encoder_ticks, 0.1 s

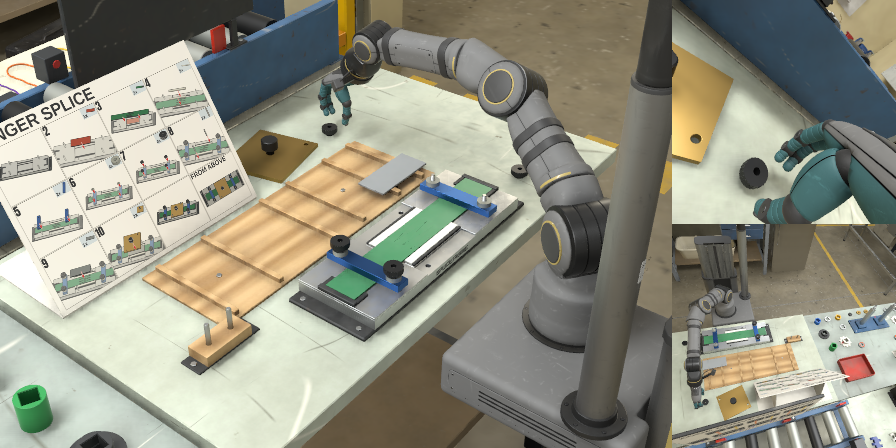R joints 36 57 41 50 -42 45 14, 677 -179 35, 0 0 -100, 97 -26 0, 40, tips 12 13 104, 20 65 105, 6 65 105. Torso joints 426. Base. Camera -397 1078 953, 53 -62 -58, -77 -64 -2
2454,2701,2515,2621,1567,2565,2206,40,12,13,104,20,65,105,6,65,105,426,0,0,2048

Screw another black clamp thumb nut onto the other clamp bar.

2431,2718,2506,2600,1561,2564,2216,40,13,13,104,20,66,105,6,65,105,426,0,0,2048
